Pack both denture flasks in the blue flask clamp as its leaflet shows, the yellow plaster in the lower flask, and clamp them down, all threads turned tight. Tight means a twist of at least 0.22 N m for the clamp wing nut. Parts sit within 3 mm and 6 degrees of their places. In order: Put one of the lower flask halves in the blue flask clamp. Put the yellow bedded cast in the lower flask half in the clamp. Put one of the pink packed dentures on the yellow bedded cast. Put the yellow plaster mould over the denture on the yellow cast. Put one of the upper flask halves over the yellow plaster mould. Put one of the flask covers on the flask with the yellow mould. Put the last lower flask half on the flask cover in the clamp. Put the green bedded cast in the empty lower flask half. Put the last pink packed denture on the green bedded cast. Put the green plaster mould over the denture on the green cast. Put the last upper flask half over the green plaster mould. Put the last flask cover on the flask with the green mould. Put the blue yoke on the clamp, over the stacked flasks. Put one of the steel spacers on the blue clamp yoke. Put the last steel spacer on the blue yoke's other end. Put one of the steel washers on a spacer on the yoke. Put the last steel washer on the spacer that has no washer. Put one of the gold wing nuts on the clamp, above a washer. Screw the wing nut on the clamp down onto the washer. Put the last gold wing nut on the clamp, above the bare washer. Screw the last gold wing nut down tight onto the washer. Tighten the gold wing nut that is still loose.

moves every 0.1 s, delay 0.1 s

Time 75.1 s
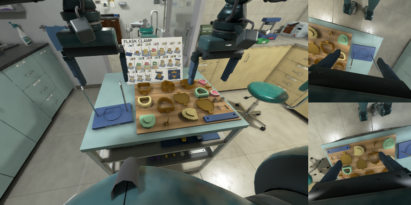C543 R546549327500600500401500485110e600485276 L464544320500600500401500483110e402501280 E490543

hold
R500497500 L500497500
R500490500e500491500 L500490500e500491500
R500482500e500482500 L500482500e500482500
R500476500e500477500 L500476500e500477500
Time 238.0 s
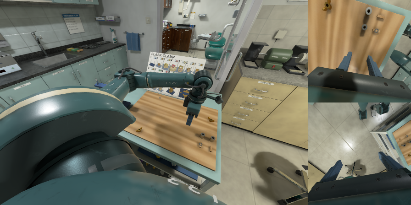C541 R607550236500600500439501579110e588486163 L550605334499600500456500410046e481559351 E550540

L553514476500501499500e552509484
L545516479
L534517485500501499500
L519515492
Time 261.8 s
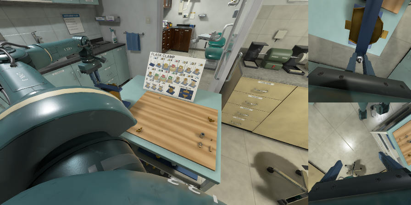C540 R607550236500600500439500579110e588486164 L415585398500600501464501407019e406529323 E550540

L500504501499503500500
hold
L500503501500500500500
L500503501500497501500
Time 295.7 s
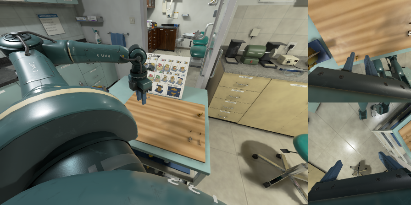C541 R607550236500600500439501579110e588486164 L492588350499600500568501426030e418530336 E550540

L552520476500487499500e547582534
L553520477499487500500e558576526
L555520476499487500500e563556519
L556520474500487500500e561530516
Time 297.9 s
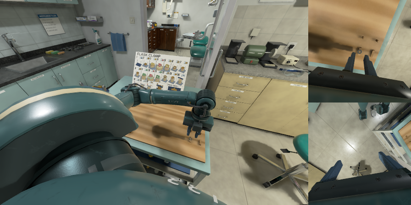C541 R607550236500600500439500579110e588486163 L547617324500600500593500464026e476574347 E550540

L500517500
L500515500
L500510500
L500506500
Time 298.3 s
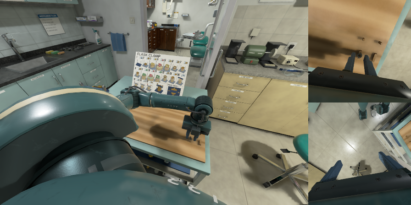C541 R607550236500600500439500579110e588486163 L547624324500600500593500464026e475576346 E550540

hold
hold
hold
L500500500500500500485
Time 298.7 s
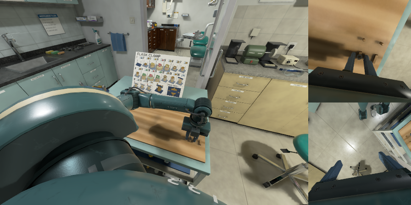C541 R607550236500600500439500579110e588486163 L547625324500600500593500464026e475576346 E550540

hold
hold
hold
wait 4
L500491501
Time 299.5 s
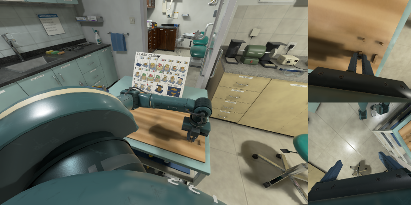C541 R607550236500600500439501579110e588486163 L547625324500600500593500464015e475576346 E550540

L500479501
L500462500
L500448499e508475510
L500440500e509457515
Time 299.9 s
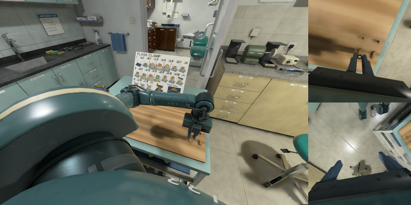C541 R607550236500600500439501579110e588486163 L547613324501600500593500464015e477570348 E550540

L500437500e508445516
L499436500499500501500e505440513
L500435500e504439508
Re500500499 L500436500e503439503
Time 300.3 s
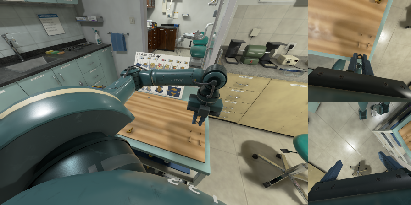C541 R607550236500600500439501579110e588486163 L547589324500600501593500464015e479552353 E550540

L500437500e501441498
L500444500e501452495
L500455500e501464494
L500471500e500476495
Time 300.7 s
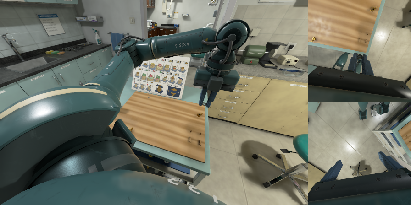C541 R607550236500600500439501579110e588486164 L547563324500600500593500464015e480528353 E550540

L501485501e499486497
L501494501e500493498
hold
L500500500
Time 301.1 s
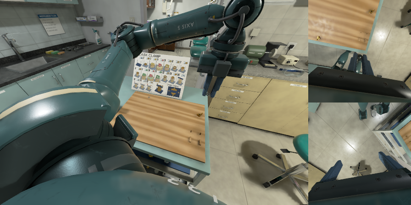C541 R607550236500600500439501579110e588486163 L547555324500600500593500464015e480521351 E550540

hold
hold
L499500503
L498501510
L495501520
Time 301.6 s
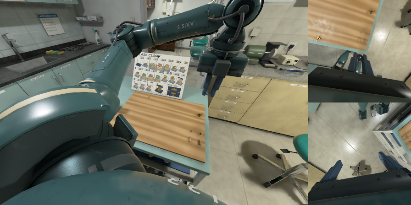C541 R607550236500600500439500579110e588486164 L546555326500600500593500464015e479521351 E550540

L491502530
L486504541e481514505
L479506551e475518505
L470509558e469520504
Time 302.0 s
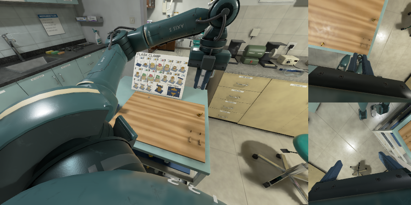C541 R607550236500600500439500579110e588486164 L542556339500600499593500464015e474524353 E550540

L460511562e462518501
L451513563501499500500e457519498
L440514563501498500500e455520495
L429514561501497501500e453518491
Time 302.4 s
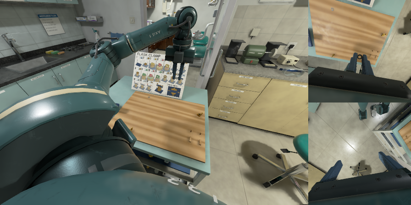C541 R607550236500600500439500579110e588486163 L524561366500600499594500465015e458532354 E550540

L418513556501497501500e449515486
L408510550501497500500e447511481
L400507541501497500500e447504475
L397504530
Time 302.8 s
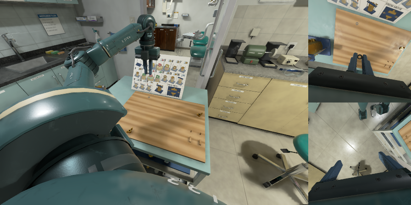C541 R607550236500600500439500579110e588486163 L489566389500600499595500469015e436539348 E550540

L402500517501498501500e456494469
Re500497500 L410495506501498501500e460485467
L420492498500498501500e467478468
L425487492e471474466
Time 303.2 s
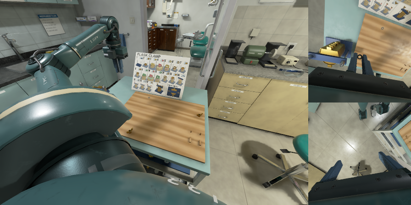C541 R607550236500600500439501579110e588486163 L445566396499600499596500472015e414534333 E550540

L431482488501499500500e476474468
L439479485e482475471
L444476483e487475474
L450473482e491478477
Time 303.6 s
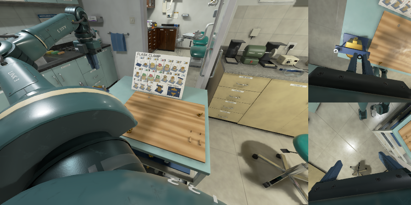C541 R607550236500600500439500579110e588486164 L421558391500600500596500473015e406526322 E550540

L457473482e494482481
L467475484e497485486
L478481489e499489491
L488489494
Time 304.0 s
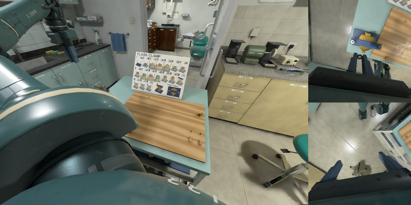C541 R607550236500600500439500579110e588486164 L403547384500600500596500473015e403517314 E550540

hold
L499500500
hold
hold
L498509502e500498498
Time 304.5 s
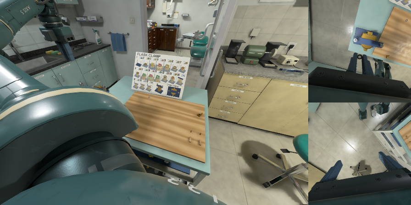C541 R607550236500600500439501579110e588486164 L402546384500600500596500473015e403516313 E550540

L495521505e500496497
L490538509e500498499
L486551511e499507502
L488551510
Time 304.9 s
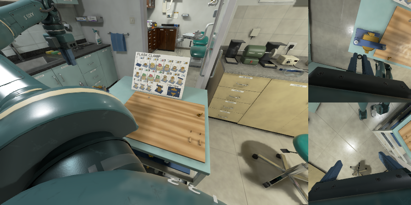C541 R607550236500600500439500579110e588486164 L400554386499600500596500473015e403515313 E550540

L492541507
L497525503
L500513501
hold
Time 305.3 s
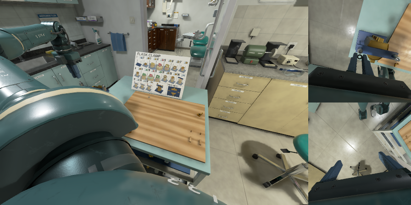C541 R607550236500600500439500579110e588486163 L396572389500600500596500473015e402520314 E550540

L500501500500499500500
hold
hold
hold
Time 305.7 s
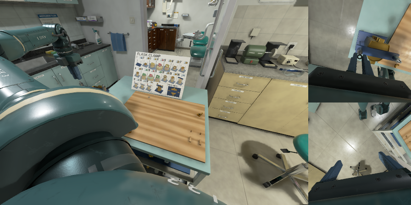C541 R607550236500600500439501579110e588486163 L396573389499600500596500474015e402520314 E550540

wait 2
L500501500
L500503499
L500505499
L500506499
L500506500
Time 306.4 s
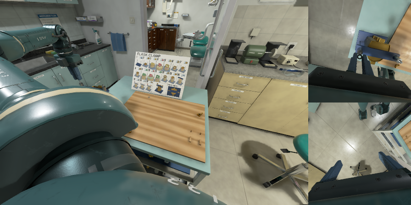C541 R607550236500600500439501579110e588486164 L396574389499600500596500474015e402520314 E550540

L500506500
L501506500
L500506500
L500506500
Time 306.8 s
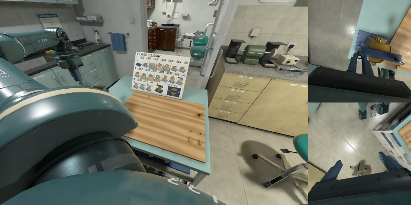C541 R607550236500600500439500579110e588486163 L396577388499600500596500474015e402521314 E550540

L500506500
L500505500
L500505500
L500504500
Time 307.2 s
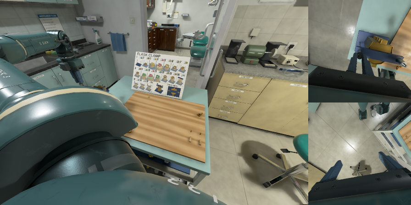C541 R607550236500600500439500579110e588486163 L396579389500600500596500474015e402521314 E550540

L500503500
hold
hold
hold
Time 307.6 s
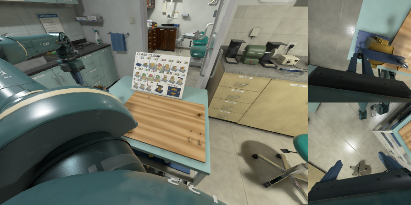C541 R607550236500600500439500579110e588486164 L396580389499600500596500474015e402522314 E550540

L500500500500500500511
hold
hold
hold
hold
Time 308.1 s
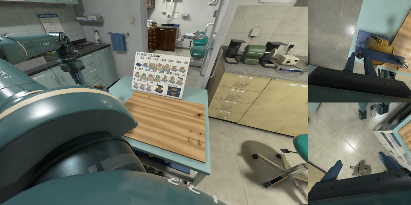C541 R607550236500600500439500579110e588486164 L396580389499600500596500474026e402522314 E550540

hold
L501492500
L505484501
L521481506500501500500
L540485512e506500511
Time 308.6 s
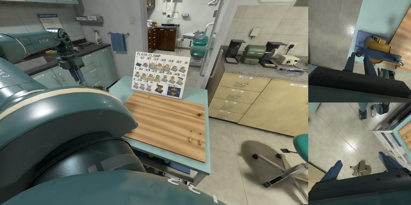C541 R607550236500600500439501579110e588486164 L398576389499600500596500474026e402521314 E550540

L552495515500502500500e508504516
L556506516e510507520
L555516516500502500500e512511522
L554522516
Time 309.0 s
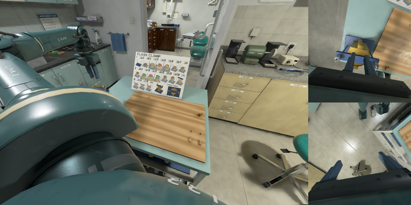C541 R607550236500600500439501579110e588486164 L420575395499600500596501471026e405522320 E550540

L553526515500501499500
L552526515500502499500
L552526515
L552526515500501500500
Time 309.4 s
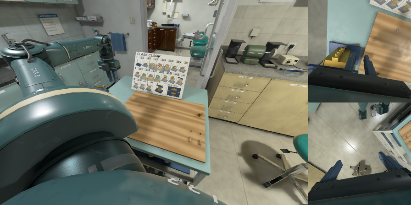C541 R607550236500600500439501579110e588486164 L445587402500600500595500469026e415531333 E550540

L552526515500501500500
L552527515500502500500
L552527515501502500500
L552527515501502499500
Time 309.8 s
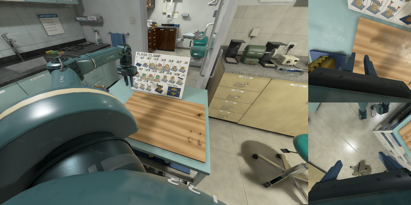C541 R607550236500600500439501579110e588486163 L468599408499600500594500466026e428545344 E550540

L552526515e543524520
L551526515500501500500e547520517
L543524513501502500500e542518512
L532524509
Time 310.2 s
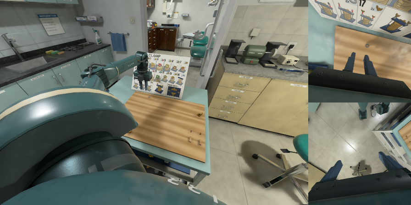C541 R607550236500600500439501579110e588486163 L489609413500600499593500464026e447555351 E550540

L516518505
L506511502
L500505500
hold
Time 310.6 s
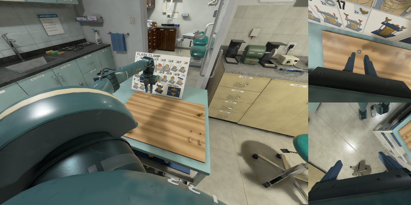C541 R607550236500600500439501579110e588486164 L493615414500600500593500464026e453558351 E550540

hold
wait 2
L499509499
L499519498
L499525498
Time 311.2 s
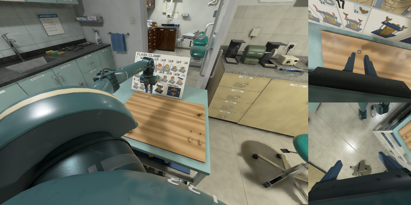C541 R607550236500600500439500579110e588486164 L493618414500600500593500464026e452559351 E550540

L499523498
L499516499
L499508500
L500503500
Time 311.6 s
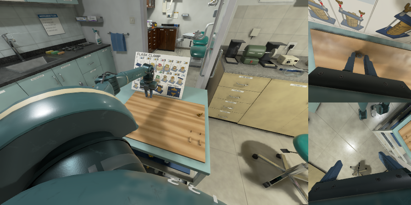C541 R607550236500600500439500579110e588486163 L493626414500600500593500464026e453562350 E550540

hold
hold
L500502500
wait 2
L500503500500500500485
hold
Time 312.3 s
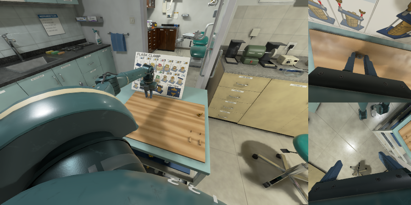C541 R607550236500600500439500579110e588486164 L493626414500600500593500464026e453562351 E550540

hold
hold
hold
hold
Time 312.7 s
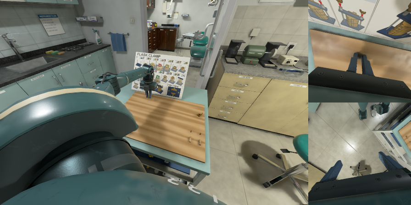C540 R607550236500600500439500579110e588486164 L493626414500600500593500464014e453562351 E550540

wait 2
L500496500
L500489500
L497474499
L492463495
L481459488500499500500
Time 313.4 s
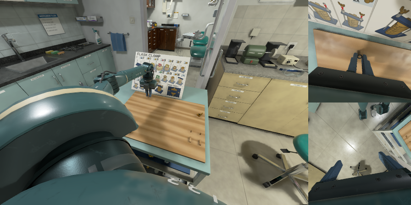C541 R607550236500600500439501579110e588486163 L492619413500600501593500464014e449558350 E550540

L470462482499498500500
L462465478499498500500
L458467475499498500500
L457468474499498500500
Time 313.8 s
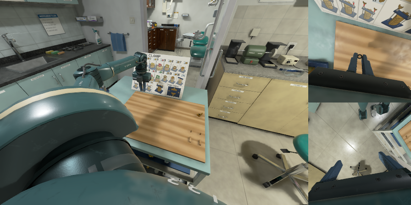C541 R607550236500600500439501579110e588486163 L479603406500600501594501466014e430547345 E550540

L457468474499498500500
L457468474499498500500
L457468474499498500500e469464468
L457468474499498500500
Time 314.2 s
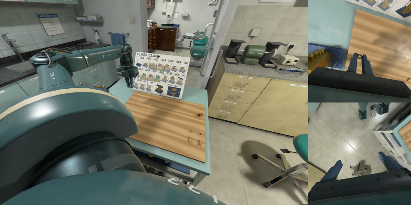C541 R607550236500600500439500579110e588486164 L460589395500600501595501469014e414530333 E550540

L457469475499498500500
L457468475500498500500
L458470475500498500500
L464478478499498500500
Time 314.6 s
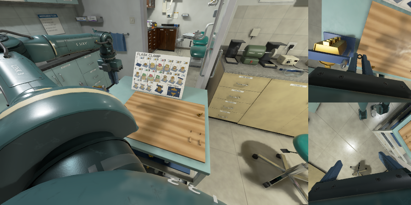C541 R607550236500600500439501579110e588486164 L442576385500600501596500472014e404518317 E550540

L473488484499498500500
L485498492
L495503497
L499504500
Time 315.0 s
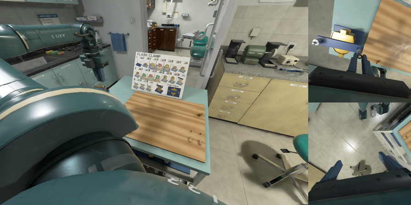C541 R607550236500600500439500579110e588486164 L432572379500600500596500474014e402516310 E550540

hold
hold
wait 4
L500501500501500500500
L500503500502500500500
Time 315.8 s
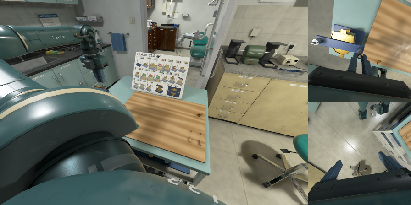C541 R607550236500600500439501579110e588486163 L432573379500600500597500474014e402516310 E550540

L500505500
L500506500e498504499
L501506500e498505500
L500506500
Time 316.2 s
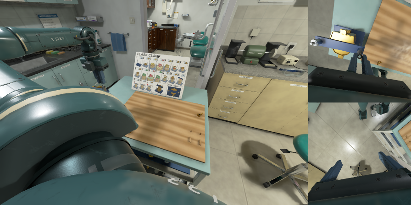C541 R607550236500600500439500579110e588486164 L432575379500600502597500474014e401517310 E550540

L500506500
L500506500
L500506500
L500506500
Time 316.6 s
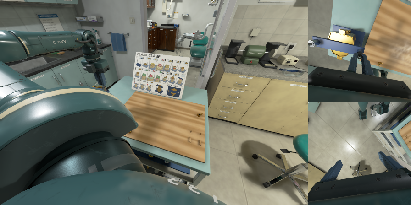C541 R607550236500600500439501579110e588486164 L432577379500600502597501474014e401517310 E550540

L500506500
L500505500
L500505500
L500504500
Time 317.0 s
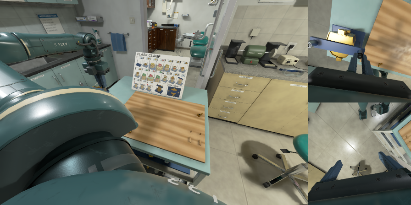C541 R607550236500600500439500579110e588486164 L432580379500600502597501474014e401518310 E550540

L500503500
hold
hold
L500501500500500500512
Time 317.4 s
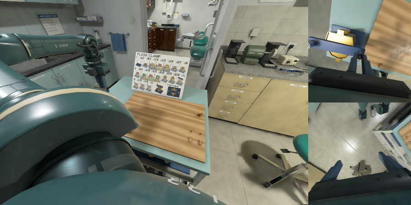C541 R607550236500600500439500579110e588486164 L432581379500600502597501474014e401518310 E550540

hold
hold
hold
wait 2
L501491500
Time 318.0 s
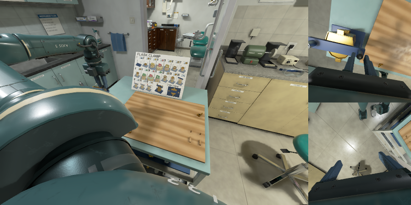C541 R607550236500600500439500579110e588486164 L432581379500600502597501474026e401518310 E550540

L505483499500501500500
L519479498500505500500
L536481497500508500500
L550491496500511501500
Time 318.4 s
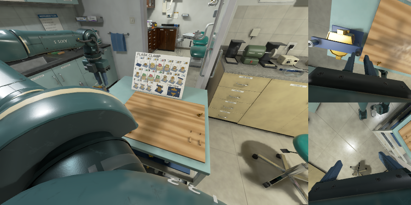C541 R607550236500600500439501579110e588486164 L438574378500600502595501469026e402517312 E550540

L557503495500513501500
L559512494499513500500e514517531
L558517495499513499500e517523534
L558518495500513499500
